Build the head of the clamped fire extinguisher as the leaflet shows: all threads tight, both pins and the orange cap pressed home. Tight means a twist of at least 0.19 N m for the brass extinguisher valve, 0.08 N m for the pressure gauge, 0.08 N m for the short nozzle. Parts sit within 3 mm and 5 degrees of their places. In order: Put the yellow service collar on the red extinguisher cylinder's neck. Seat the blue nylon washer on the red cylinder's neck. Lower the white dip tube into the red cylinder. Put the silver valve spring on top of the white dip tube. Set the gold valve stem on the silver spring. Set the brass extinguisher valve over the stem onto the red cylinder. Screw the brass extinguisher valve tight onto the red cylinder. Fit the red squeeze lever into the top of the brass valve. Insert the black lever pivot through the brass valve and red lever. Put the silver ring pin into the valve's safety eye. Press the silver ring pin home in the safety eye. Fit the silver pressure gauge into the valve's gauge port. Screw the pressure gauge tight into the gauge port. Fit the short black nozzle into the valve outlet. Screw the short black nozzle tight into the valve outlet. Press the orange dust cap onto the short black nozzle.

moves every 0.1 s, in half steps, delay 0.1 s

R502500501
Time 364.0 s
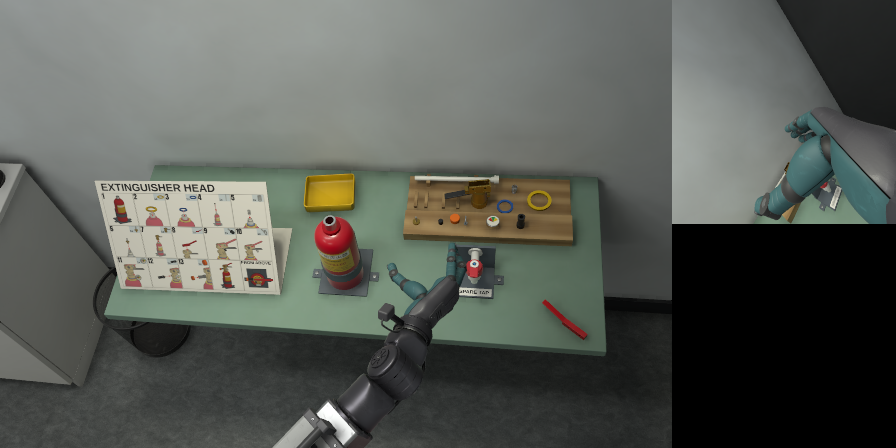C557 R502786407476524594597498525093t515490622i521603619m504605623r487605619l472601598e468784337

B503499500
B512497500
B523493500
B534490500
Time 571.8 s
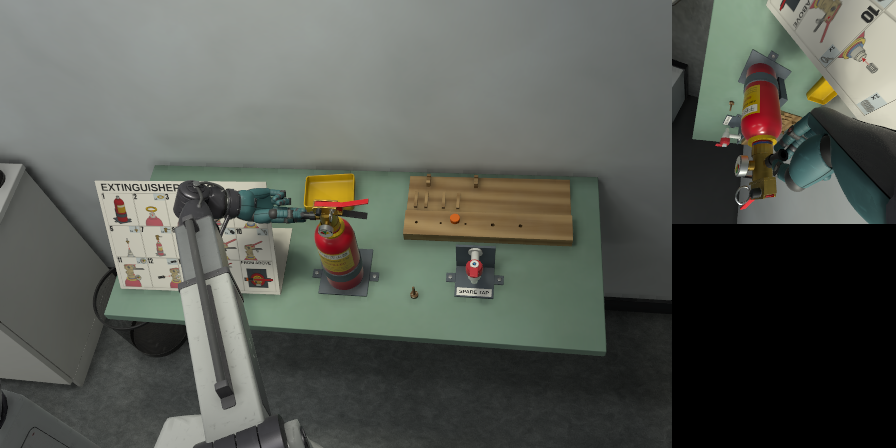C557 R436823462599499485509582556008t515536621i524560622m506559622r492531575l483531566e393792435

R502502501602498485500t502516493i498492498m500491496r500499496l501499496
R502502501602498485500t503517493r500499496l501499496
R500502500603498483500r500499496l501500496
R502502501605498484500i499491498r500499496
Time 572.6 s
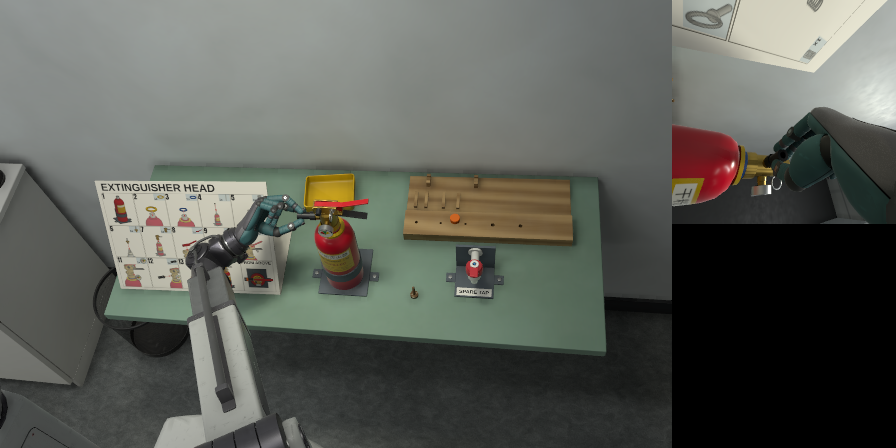C557 R436824461599500485512445583008t515536621i524559622m506558622r492529566l484531557e391822422

R500502503540502491500r500500497
R502502501513502497500
R502500501
hold
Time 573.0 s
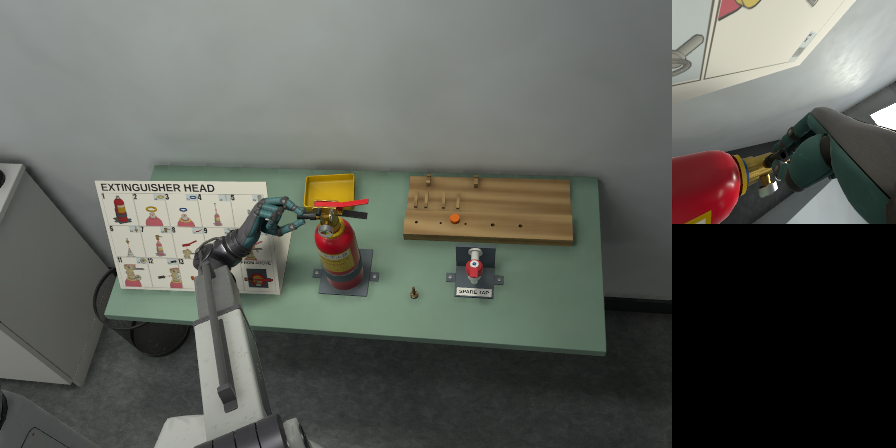C557 R436824461599500485509426566008t515536621i524559622m506558622r492529565l483531557e391830427

Rt502511496i499496499m500495498l501500500
Rt501504499i500499500m500498500r500500499l500499500
R499500502t500499500i500501500m500501500r500500501l500500501
Rr500500501l500500501
Ri500501500m500500499r499500500
Rt500500499m500501499r500500499
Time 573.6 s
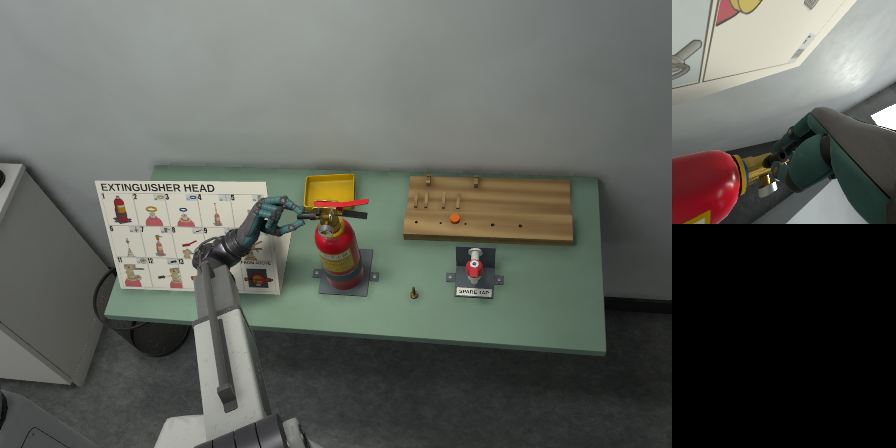C557 R436824461599500485510426567012t515534622i524561623m506560623r492528566l483531557e391830427

R502500501494500501500t500498499i500503500m500503499
R500500500472498503500t500493500i500508500m500507500r500500503l500500503
R500500500444498509500i499506500r500500505l500500505
R501498498420498513500t500496501r499502508l499501510
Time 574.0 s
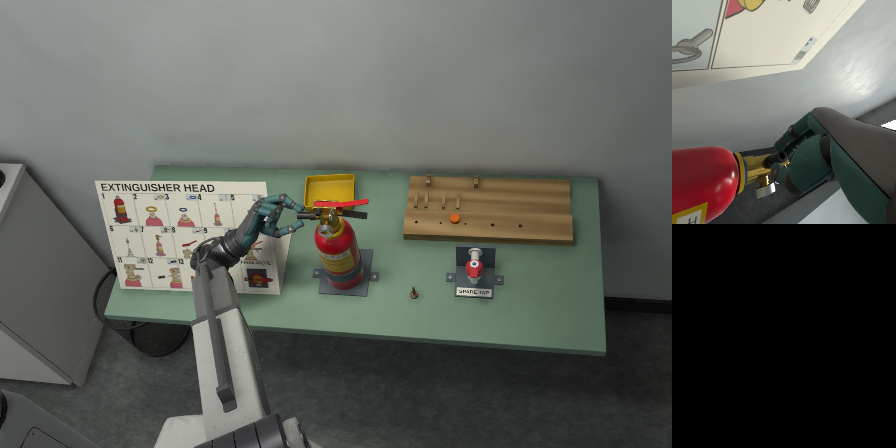C557 R435824461599499486510437577021t515530621i524566623m506565622r492528567l483531558e390828425

R501498498403500515500r499502506l499500505
R500498500398500515500r499502505l500500503
R502498501398500515500r500501503l500501502
R502498501398500515500r500501503l500501506
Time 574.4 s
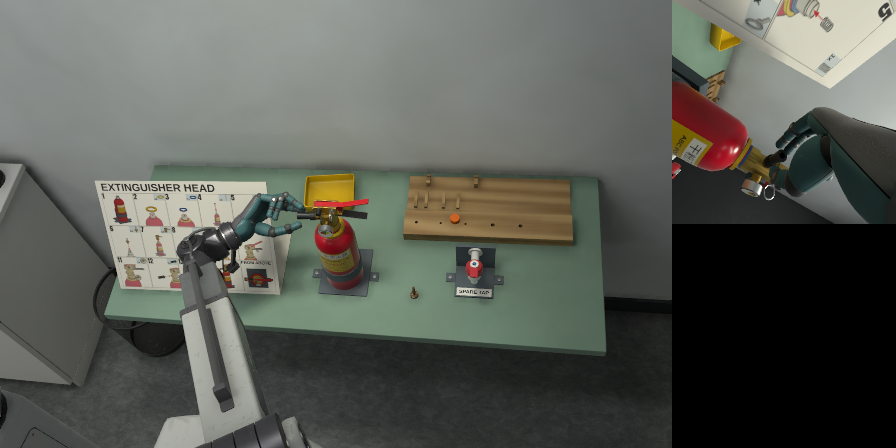C557 R435823461599499485515504599026t514527622i523568623m506568622r491531575l482531565e390812419

R503498503396500514500
R504498501396500514500l500501502
R504500501399500517500l500501501
R503500503412500514500
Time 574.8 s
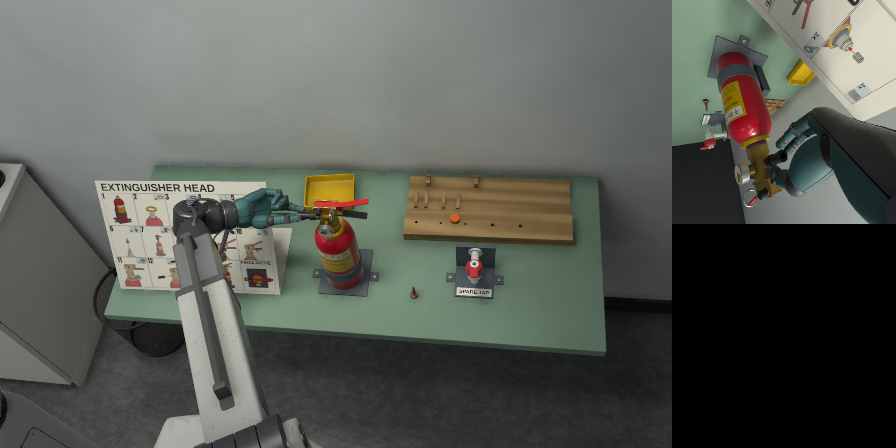C557 R435823461599499486510574567026t514527622i523568623m506568622r491531578l482532569e391796428

R506498502430500510500l500500501
R504498501459500506500
R504500501
R504500501497502500500
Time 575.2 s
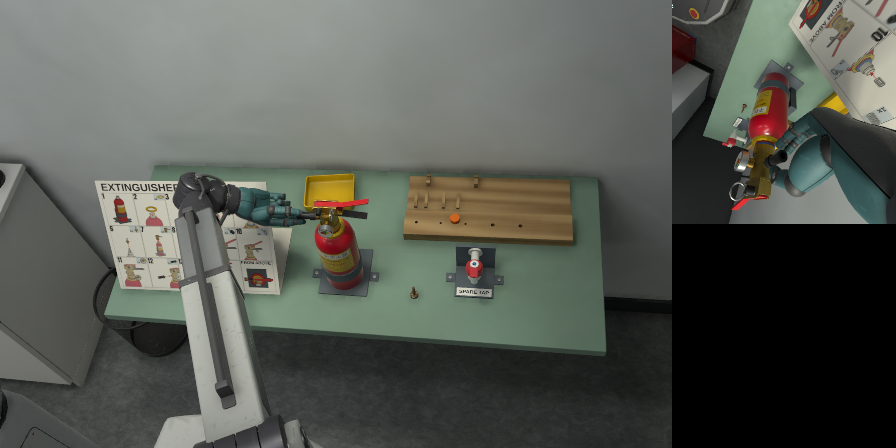C557 R435823462599499487504595530026t514527622i523568623m506568622r491531578l482532570e392791439

hold
hold
R504500501502502501500t501502500
R503500503502504501500t501505500i500496500m500496500
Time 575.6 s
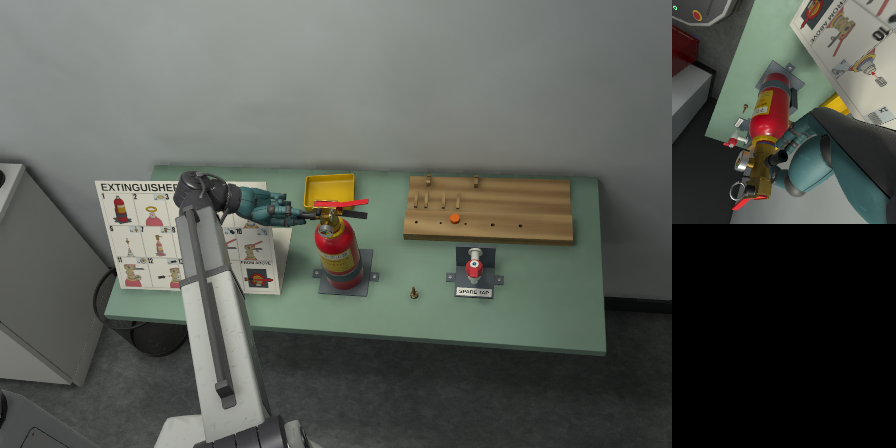C557 R436823462599500486505595530026t514527622i523568623m506568622r491531578l482532570e393791440

R503500503t500505500
Rt500505500i500496500m500496500
Rt500504500i500496500m500496501
Rt500504500i500496500m500496501
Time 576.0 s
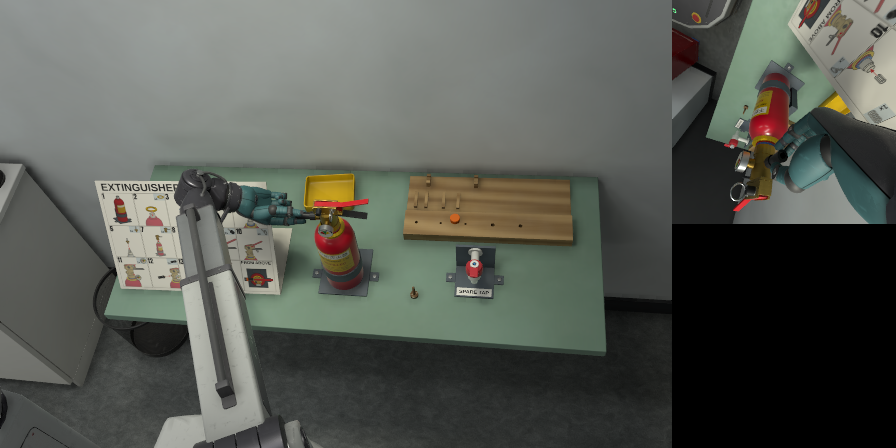C557 R436823462599500485505595530016t515533622i524563623m506563622r491531578l482532570e393790441

Rt500504500i500496499m500495500
Rt500499500i500496499m500494500
Rt501505498i500498500m500497499
R503500500504500498500t501513495i499495499m500494497r500499496l501499498
